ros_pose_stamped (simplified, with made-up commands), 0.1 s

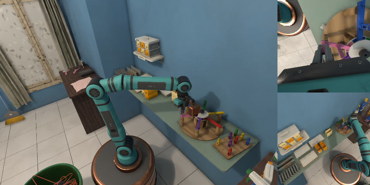R 514 60 991, 0 0 -100, 80 61 0, 9. Base. Camera 455 -783 1718, -22 81 -55, 98 19 -11
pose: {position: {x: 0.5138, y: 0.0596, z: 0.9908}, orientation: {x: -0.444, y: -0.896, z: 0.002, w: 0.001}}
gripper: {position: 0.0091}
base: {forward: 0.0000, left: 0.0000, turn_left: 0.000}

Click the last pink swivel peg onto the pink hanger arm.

pose: {position: {x: 0.5149, y: 0.0597, z: 0.9908}, orientation: {x: -0.444, y: -0.896, z: 0.002, w: 0.002}}
gripper: {position: 0.0191}
base: {forward: 0.0001, left: 0.0000, turn_left: 0.000}
